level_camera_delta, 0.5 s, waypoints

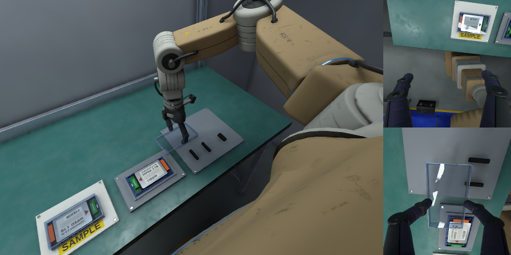R -54 498 411, 0 100 1, 63 0 -78, 60, tips 0 -37 146, 0 40 146. L -338 305 -41, 0 100 0, 71 0 70, 126, tips 0 75 146, 0 -74 147. Base. Camera 577, 0 75 66, 100 0 0

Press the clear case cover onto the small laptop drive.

R425506393499504499485t500512498i500481497 L499500499 B500500500
